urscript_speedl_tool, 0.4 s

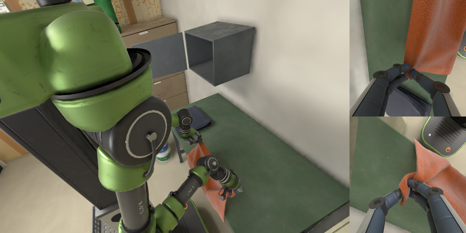R 137 792 358, 21 97 8, -85 14 51, 0, tips 0 -6 145, 12 4 146, -12 3 147. L 12 784 689, 51 84 20, -78 54 -31, 0, tips 0 10 145, 12 -3 146, -12 -3 147. Base. Camera 935, -12 63 77, 98 18 0

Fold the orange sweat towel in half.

speedl(in_tool([-0.030, -0.029, 0.058, -0.10, 0.10, -0.49]), a=5) # right
rq_move(255) # right
set_thumb([0.000, 0.000, 0.000]) # right
set_index([0.000, 0.000, 0.000]) # right
set_middle([0.000, 0.000, 0.000]) # right
speedl(in_tool([-0.001, -0.021, 0.074, -0.13, -0.02, 0.01]), a=5) # left
rq_move(255) # left
set_thumb([0.000, 0.000, 0.000]) # left
set_index([0.000, 0.000, 0.000]) # left
set_middle([0.000, 0.000, 0.000]) # left
set_base([0.000, 0.000, 0.000])
